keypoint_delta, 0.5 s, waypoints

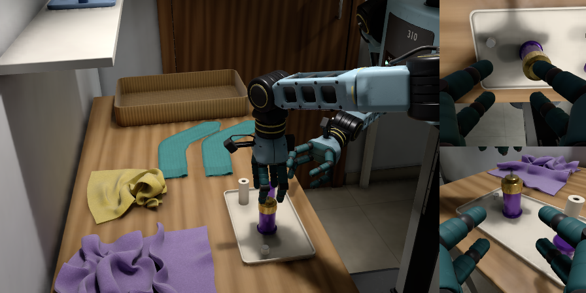R 185 602 949, -64 20 -74, -75 0 66, 49, tips 19 -33 131, 19 32 131, -19 33 131, -19 -33 131. L 88 547 803, 0 100 0, -12 0 99, 37, tips 18 26 131, 19 -27 131, -19 -27 131, -19 26 131. Base. Camera 1466, -1 48 88, 100 3 0

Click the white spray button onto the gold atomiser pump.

R563487571502500498496500505t500499500i500500500m500500500r500499500 L499562479459501461543500537t500500500i500500500m500500500r500500500 B500500500
